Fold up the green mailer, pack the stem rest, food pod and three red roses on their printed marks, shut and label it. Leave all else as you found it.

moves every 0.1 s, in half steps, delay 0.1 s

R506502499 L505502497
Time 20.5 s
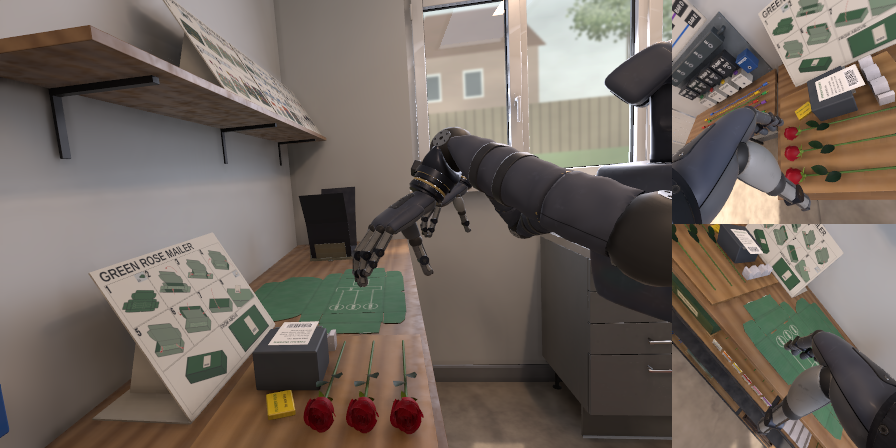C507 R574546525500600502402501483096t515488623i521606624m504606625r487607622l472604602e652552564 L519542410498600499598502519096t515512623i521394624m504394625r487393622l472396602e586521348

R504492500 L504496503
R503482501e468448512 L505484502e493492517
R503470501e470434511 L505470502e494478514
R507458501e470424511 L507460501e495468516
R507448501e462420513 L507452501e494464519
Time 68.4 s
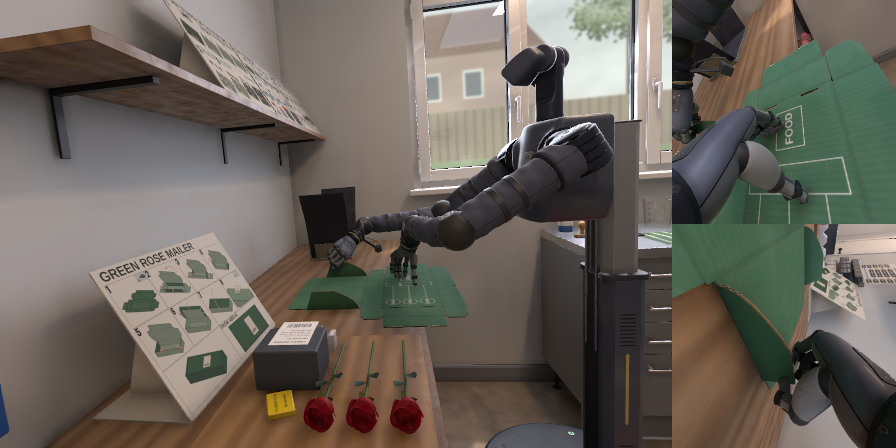C507 R486588619426567510487500401000t517537606i519551608m506544568r490540561l479540555e600545633 L554593585499600501521501402091t515505625i521401625m504400625r488400622l472400605e566538481

Lt500499500i500502500
R503488501m500500497r500501497l500500498 Lt500491502i500506501m500505501
R509470500 Lt500482503i500510502m500507501
R513458500m500500497r500501498l500501498 Lt500484502i500507501
R517452498 Li500505501
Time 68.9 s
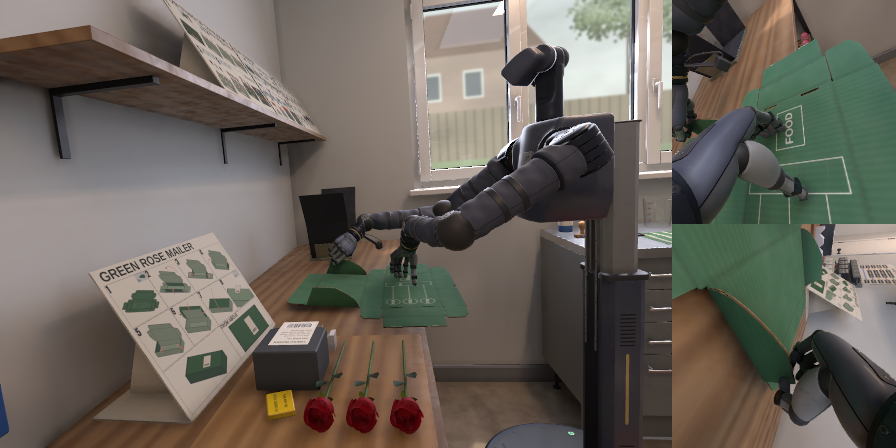C507 R488580619426567510486500401000t517537606i519551608m506544564r490541557l478540552e602545636 L554593585500600501521501402080t515499626i521408627m504402625r488400622l472400605e566538481

R524444499 Lm500504500
R532438497m500501499r499501499l500501499 Lt501492500i500501500
R543436496500500500500 Lt501496500i500499499m500502500
R549438495e541484548 Lt501500500i500497500m500501501
R555442494i504484487r500502499e543482548 Lt500502500i500496500m500500501
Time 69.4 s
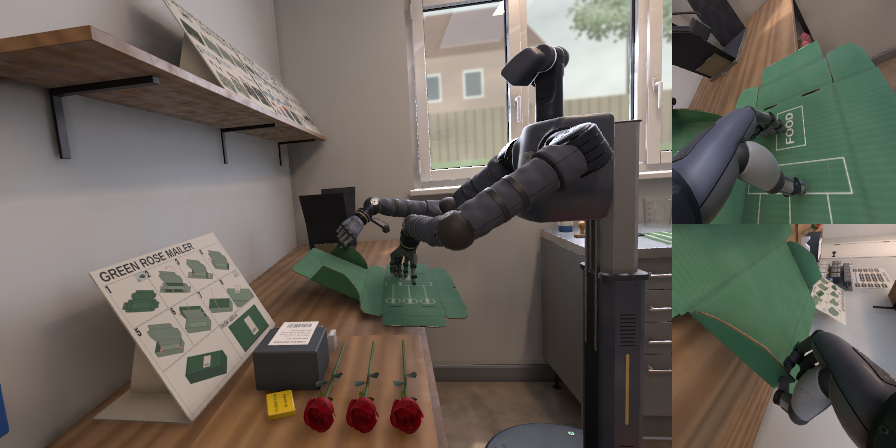C507 R498565618426566510486500401000t518538606i519551609m506545563r490542556l478542551e611542647 L554593585499600501520501402077t515497626i521408626m504403624r488400622l472400605e566538481

R562448493e546486541 Lt500504499i500496499
R565454491 Lt500505499i500497499m500499501
R568460492 Lt500505499
R572466491 Lt500505499i500498500
R574472491 Lm499498501
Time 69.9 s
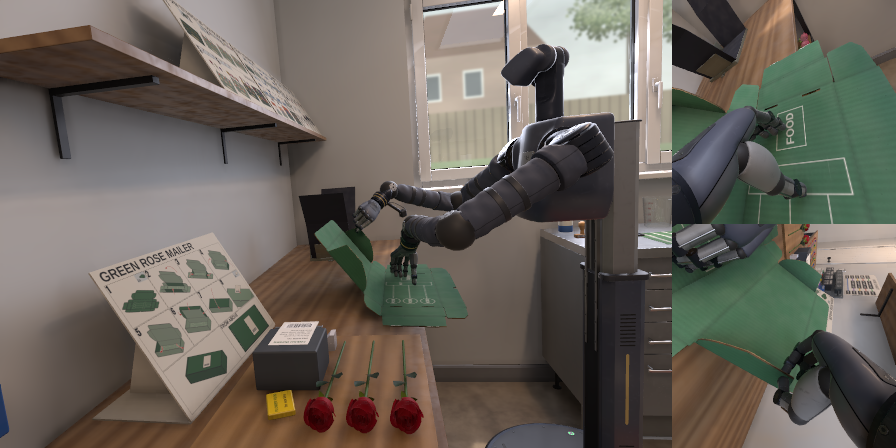C507 R516552615426566510486500401000t518538606i519551608m506545563r490543556l478542551e625538658 L554593585499600501520501402082t515499626i521403626m505403625r488400622l472400605e566538482

R576480490 Lt500505499
R579486490
R579494490
R579500490 Li500499500
R574508491
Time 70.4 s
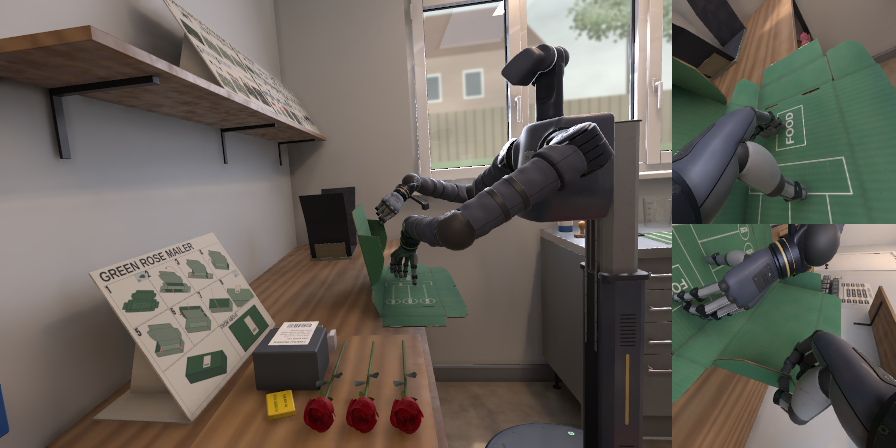C507 R538549612426566510487500401000t518538606i519551608m506545563r490543556l478542551e643531667 L555593585500600501520501402085t515502625i521402626m505403625r488400622l472400605e566538482

R568516492
R547514496 L521488489
R522510500 L550456478
R509508500 L563442460t500502500
R511510499 L565458434t500502500
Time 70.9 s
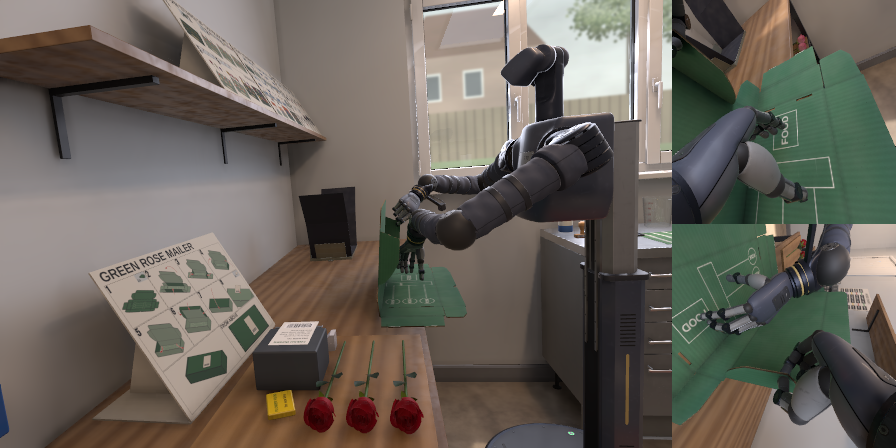C507 R549551611426566510487500401000t518537606i519551608m506545563r490543556l478542551e653523671 L565585578500600500521500402089t515505625i521401626m504401625r488400622l472400605e566537476

R511510499 L566472418
R509510500 L563476413
R509510500 L563476413
R509510500 L564476415e518488423
R514514502502502504500 L539482407e523476411
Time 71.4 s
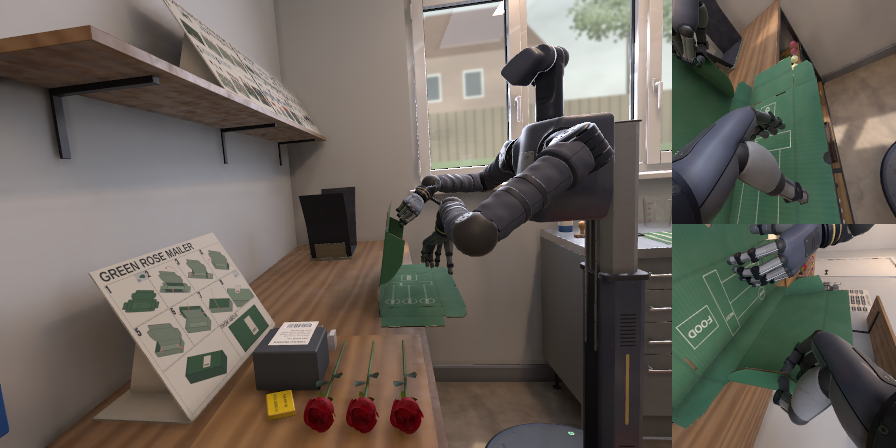C507 R552552610426567510487500401000t518537606i519551608m506545563r490543556l478542551e656519672 L581578557500600500521501402090t515506625i521401626m504401625r488400622l472400605e570536454

R519518501502502508500 L505490398
R521520501503502510500 L488492391
R521520501502500512500 L484492391
R522522502502500512500 L480492393
R522522502502500512500e521482501 L479494396
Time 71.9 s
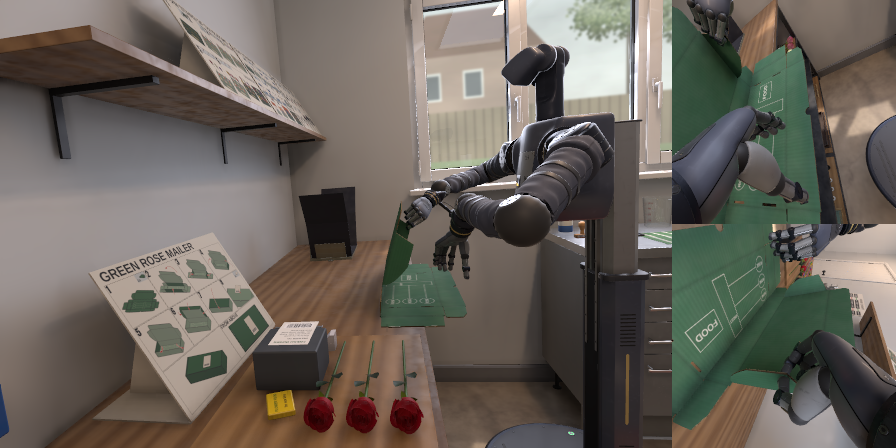C507 R559554609419558511486500401000t518537606i519551608m506545563r490543556l478542551e662507674 L580576527500600500521500402090t515506625i521401626m504401625r488400622l472400605e585524423

R523524497503500514500e528518492 L475494405
R523528497502500517500 L470496416
R523530501503500519500 L465496421
R527532504504502521500 L461496412
R526530502503502523500 L462496414
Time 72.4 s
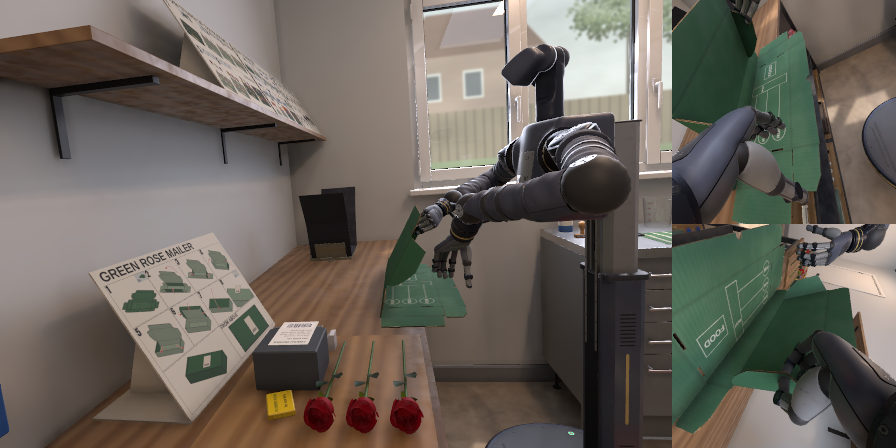C507 R567560608410541512487499401000t518537606i519551608m506545563r490543556l478542551e674518669 L571574499500600500521500402090t515506625i521401626m504401625r487400622l472400605e605510406

R515520503503502514500 L479498448
R503510505 L493500483
hold
hold
hold
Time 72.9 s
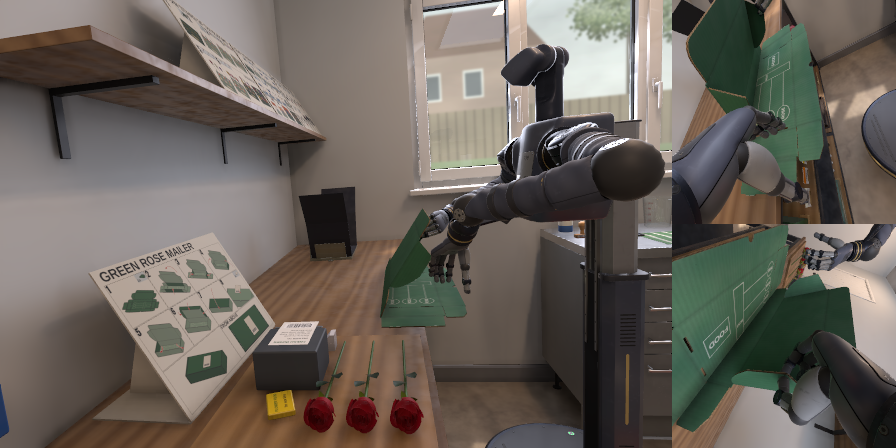C507 R568562608408537512487500401000t518537606i519551608m506545563r490543556l478542551e680522667 L569574495500600500521500402090t515506625i521401626m504401625r487400622l472400605e609507404

hold
L501502502
hold
hold
R502506504501500502500
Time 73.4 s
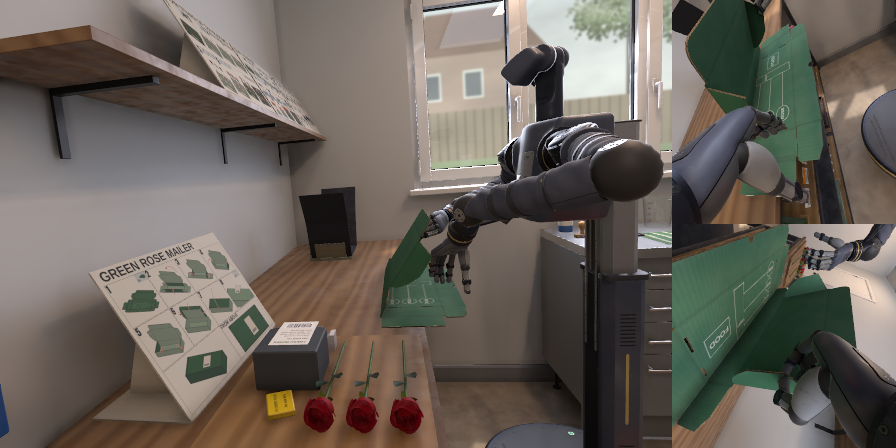C507 R568562608408537512487500401000t518537606i519551608m506545563r490543556l478542551e680522667 L569574495500600500521500402090t515506625i521401626m504401625r487400622l472400605e609507404

R522524500501500515500
R544542497503502528500
R550550496504502529500
R543552496505500527500
R530554498503500519500
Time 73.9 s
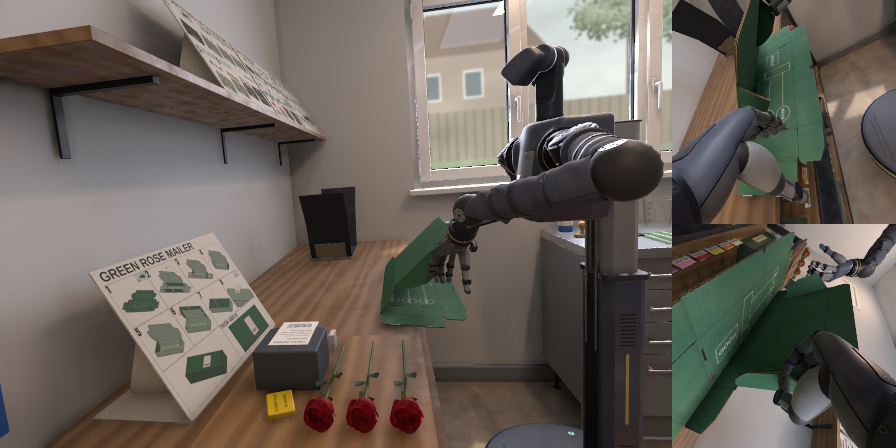C507 R578570607402517513487500401000t518537606i519551608m506545563r490543556l478542551e694531656 L569574495500600500521500402090t515506625i521401626m504401625r487400622l472400605e609507404

R522554500502502512500
R521552501503502510500
R520548499503500510500
R513530500501500506500
hold
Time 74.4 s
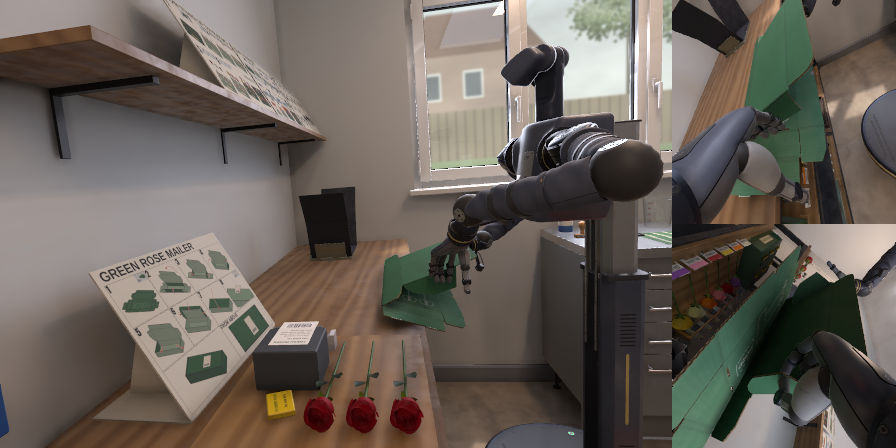C507 R583582606401506513487500401000t517537606i519551608m506545563r490543556l478542551e698537649 L569574495500600500521500402090t515506625i521401626m504401625r487400622l472400605e609507404

hold
hold
hold
R496498502
R482466505499502489500
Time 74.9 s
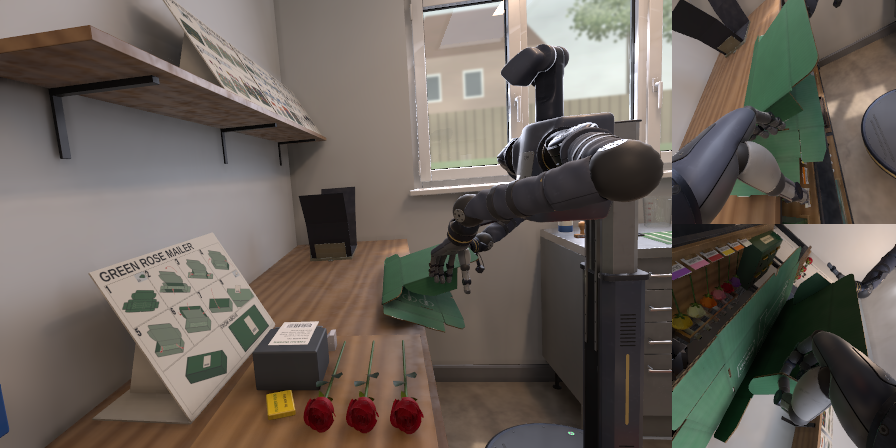C507 R583582606401506513487500401000t517537606i519551608m506545563r490543556l478542551e698537650 L569574495500600500521500402090t515506625i521401626m504401625r487400622l472400605e609507404

R465434507497502481500
R456426507496500475500
R458434506496500471500
R458442506495500469500
R458450506494500467500
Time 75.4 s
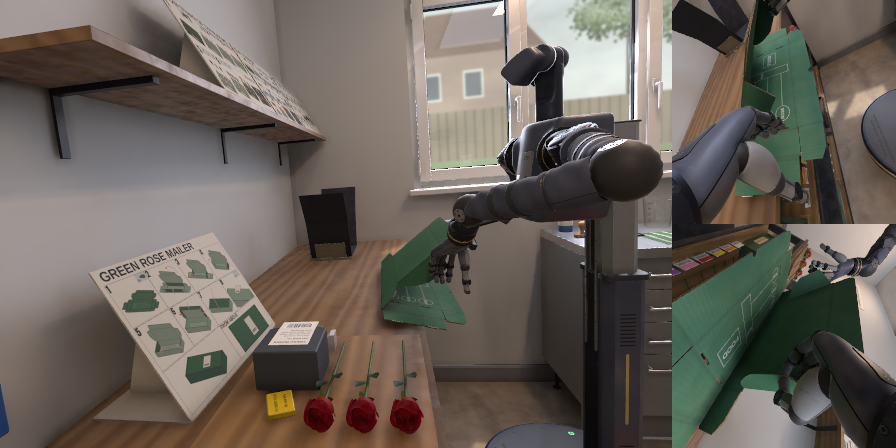C507 R573565608406530513487500401000t517537606i519551608m506545563r490543556l478542551e687525663 L569574495500600500521500402090t515506625i521401626m504401625r487400622l472400605e609507404

R456456507495502464500
R454462506496502466500
R454466506495500469500
R453468509495500469500
R443468512499502476500
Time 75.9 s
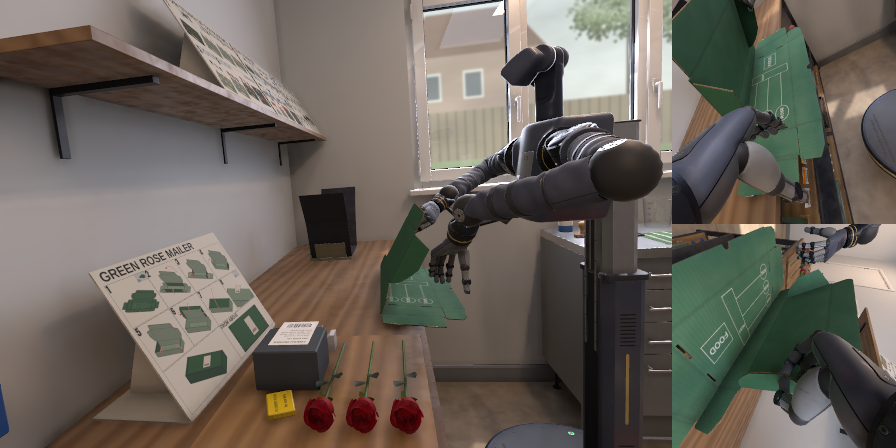C507 R561556609421560510487500401000t517537606i519551608m506545563r490543556l478542551e658496674 L569574495500600500521500402090t515506625i521401626m504401625r487400622l472400605e609507404

R427468511499500485500
R421472510498500492500
R426478509500500496500
R434486507 L500500500
R439490509t501514492i503485489
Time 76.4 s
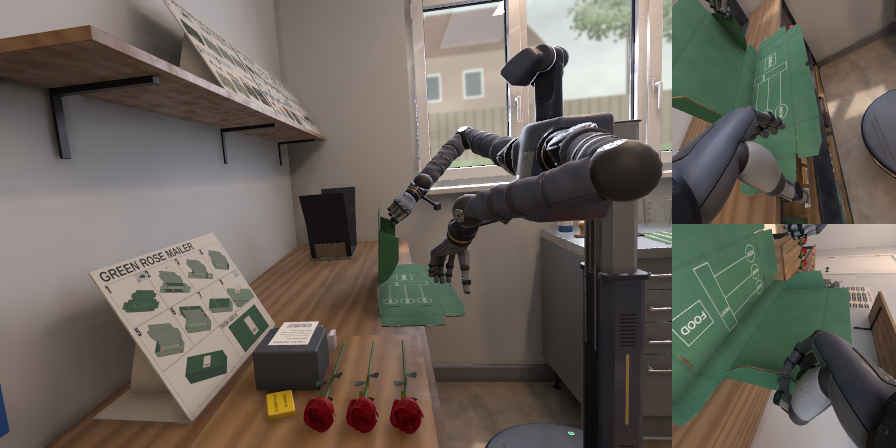C507 R541549612427567510486500401000t518537606i519551608m506545563r490543556l478542551e632471667 L569574495500600500521500402090t515506625i521401626m504401625r487400622l472400605e609507404

R458494506t500507497i501493496
Rt500499500i500501500
Rt500498500i500502500
Rt500497500i499503500
Rt500496500i499504500
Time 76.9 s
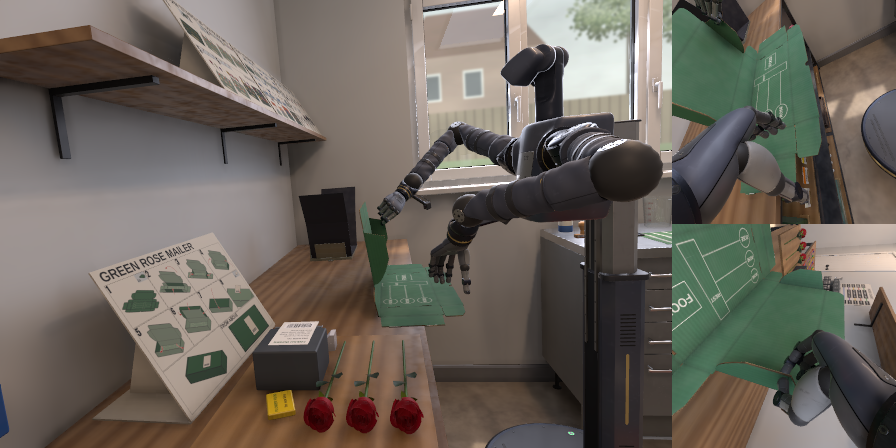C507 R535549613426567510486500401000t517535607i519553608m506545563r490543556l478542551e628469665 L569574495500600500521500402090t515506625i521401626m504401625r487400622l472400605e609507404

R498500501t500491501i498512500m500500502r500499502l500499501
Rt500493500i499512500m500499507r500498506l501498505
Rt500497500m500499509r500498504l500499504
Rt500500499m500499507r500498506l500499503
Rm500500505r500499505l501498503
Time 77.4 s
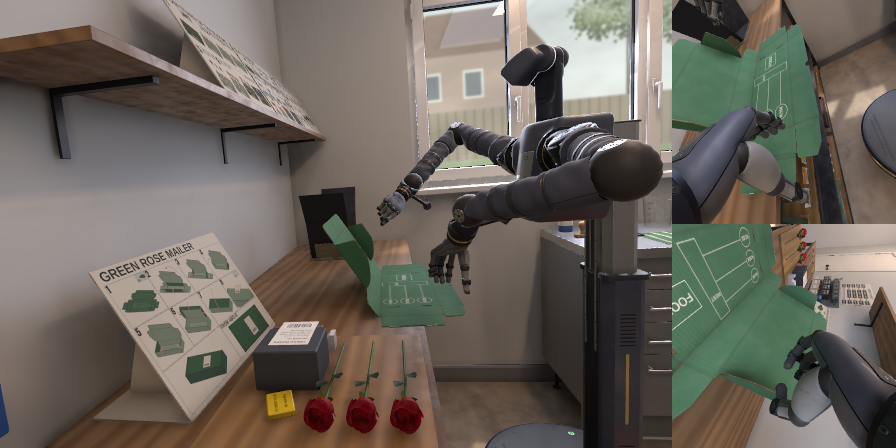C507 R535549613426567510486500401011t517528607i518566608m506543571r490541561l478540555e628469665 L569574495500600500521500402090t515506625i521401626m504401625r487400622l472400605e609507404

Rr500499505l501498503
Rr500500502
Rr500500501l500500501
Rl500501501
Rr500500501
Rl500501501
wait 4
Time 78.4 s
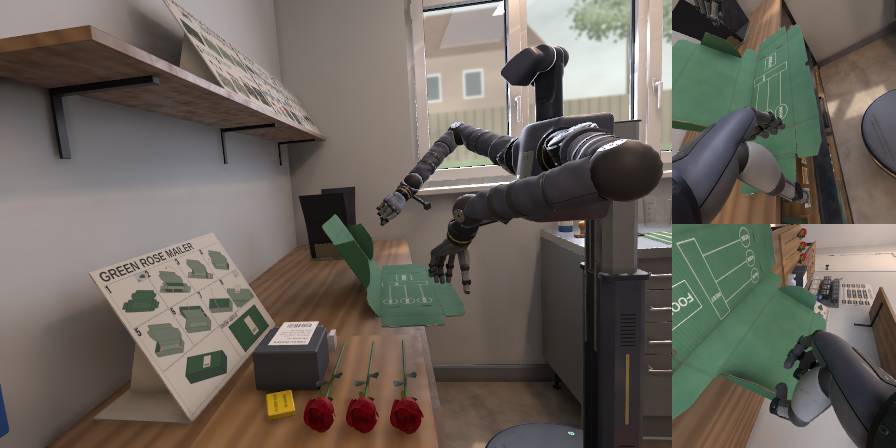C507 R535549613426567510486500401011t517528606i518566608m506544574r490540566l478539559e628469665 L569574495500600500521500402090t515506625i521401626m504401625r487400622l472400605e609507404

hold
R501502502
hold
R500500500
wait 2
R500496500 L500496500
R500484500e500486500 L500486500e500482500
R500472500e500472500 L500472500e498466501
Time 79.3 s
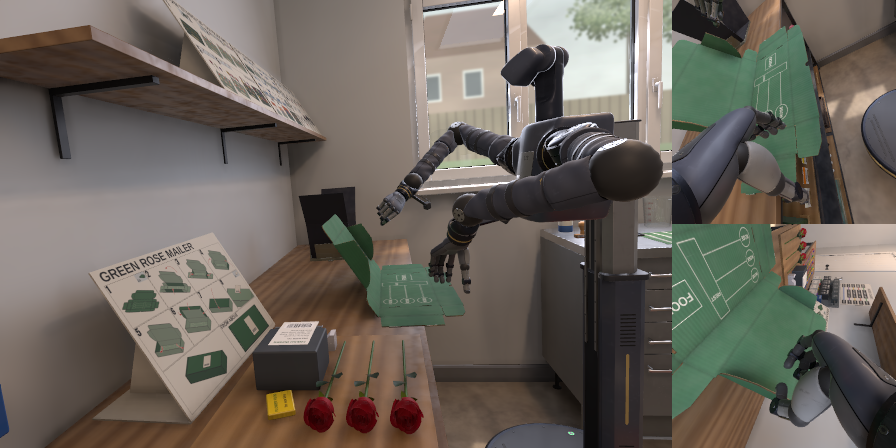C507 R535547613426567510486500401011t517528606i518566608m506544574r490540566l478539559e628467665 L569573495500600500521500402090t515506625i521401626m504401625r487400622l472400605e609506404

R500460500e499460498 L500460500e500460500
R500452500e500450496 L502450499e504458498
R502452499e500450496 L502452499e502458499
R502458499e502458499 L500458500e500460500
R500464500e501464502 L500464500e498464501
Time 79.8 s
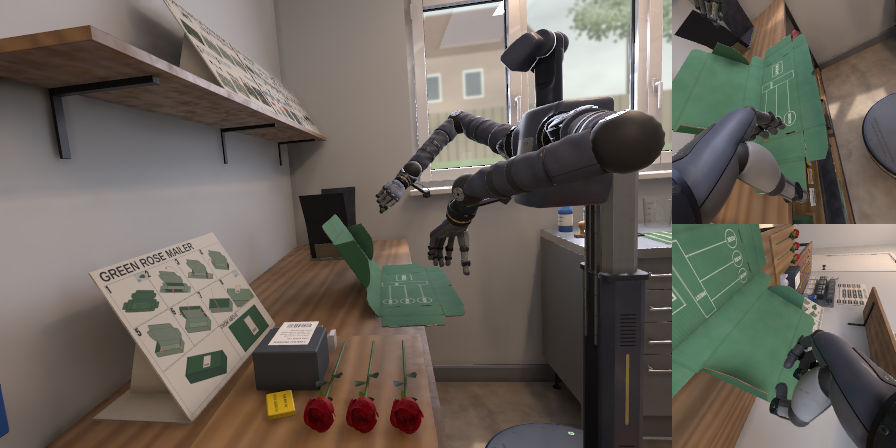C507 R535535613426567510486500401011t517528606i518566608m506544574r490540566l478539559e628455664 L569560495500600500521500402090t515506625i521401626m504401625r487400622l472400605e609494404

R499464503e500464500 L500464500e500464500
R499464503e500464500 L500466500e500464500
R500462500e500464500 L500464500e500464500
R502462499e500462500 L500462500e500464500
R500462500e498464501 L500462500e498462501
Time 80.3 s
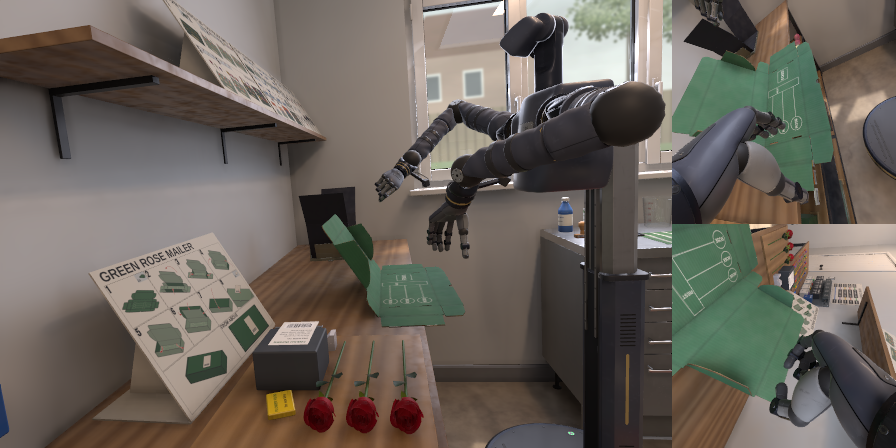C507 R535524613426567510486500401011t517528606i518566608m506544574r490540566l478539559e628444664 L569549495500600500521500402090t515506625i521401626m504401625r487400622l472400605e609484404

R500460500e498460501 L500460500e500458500
R500458500e500458500 L500458500e500456500
R500460500e500460500 L500458500e500458500
R500468500e499468503 L501466502e498464501
R500478500e498482505 L500480500e496470502
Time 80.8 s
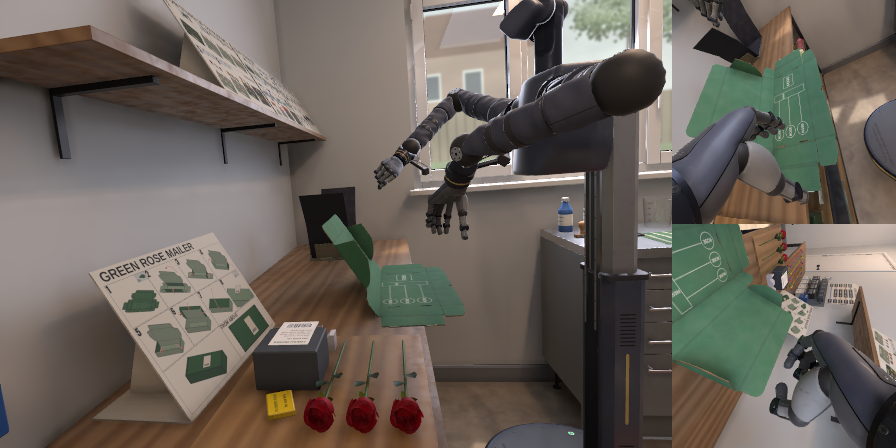C507 R535514613426567510486500401011t517528606i518566608m506544574r490540566l478539559e628434664 L569539495500600500521500402090t515506625i521401626m504401625r487400622l472400605e609473404

Re500494504 L500492500
hold
hold
hold
hold
hold
